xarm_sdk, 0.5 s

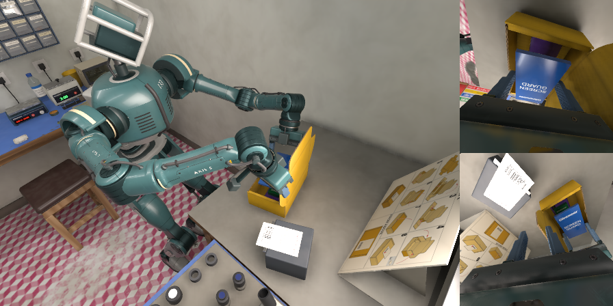R 625 -107 206, 16 34 -93, -91 42 0, 38. L 564 94 102, -1 -41 -91, 100 -3 0, 81. Base. Camera 784 -533 729, -44 62 -65, 87 48 -12
right.set_servo_cartesian([624.6, -107.1, 205.6, 179.9, 21.9, -114.9])
right.set_gripper_position(292)
left.set_servo_cartesian([563.7, 94.2, 101.6, 179.7, 24.3, 88.1])
left.set_gripper_position(623)
base.move(0.0, 0.0, 0.0)

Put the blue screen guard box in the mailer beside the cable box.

right.set_gripper_position(268)
left.set_servo_cartesian([567.4, 90.3, 71.1, 179.7, 24.3, 87.6])
left.set_gripper_position(609)
